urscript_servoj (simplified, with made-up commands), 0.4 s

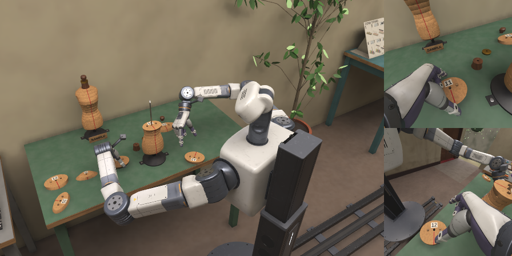R joints 90 33 -88 90 132 -77 -36, 452 -47 912, -42 -4 -91, -11 99 1, 66, tips 15 -8 124, 15 102 125, 6 44 74, -10 40 66, -22 39 60. L joints 61 46 -59 79 80 -54 23, 670 223 811, -8 -41 -91, -99 17 2, 65, tips 15 8 124, 15 -99 126, 6 -44 74, -10 -40 66, -22 -39 60. Torso joints 571. Base. Camera -424 838 1889, 56 -58 -59, -72 -70 1
right: servoj([1.5698, 0.5844, -1.5414, 1.5637, 2.3043, -1.3453, -0.6357])
right: rq_move(81)
right: set_thumb([0.015, -0.008, 0.124])
right: set_index([0.015, 0.102, 0.125])
right: set_middle([0.006, 0.044, 0.074])
right: set_ring([-0.010, 0.040, 0.066])
right: set_little([-0.022, 0.039, 0.060])
left: servoj([1.0674, 0.8096, -1.0257, 1.3829, 1.3897, -0.9362, 0.3933])
left: rq_move(83)
left: set_thumb([0.015, 0.008, 0.124])
left: set_index([0.015, -0.099, 0.126])
left: set_middle([0.006, -0.044, 0.074])
left: set_ring([-0.010, -0.040, 0.066])
left: set_little([-0.022, -0.039, 0.060])
set_torso([0.571])
set_base([0.000, 0.000, 0.0000])

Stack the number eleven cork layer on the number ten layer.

right: set_thumb([0.015, -0.007, 0.124])
right: set_middle([0.006, 0.043, 0.073])
right: set_little([-0.021, 0.040, 0.059])
left: servoj([1.0480, 0.8048, -1.0267, 1.3724, 1.3857, -0.9160, 0.3816])
left: set_thumb([0.015, 0.009, 0.124])
left: set_index([0.015, -0.102, 0.125])
left: set_ring([-0.010, -0.040, 0.065])
left: set_little([-0.021, -0.039, 0.059])
set_base([0.000, 0.000, -0.0001])
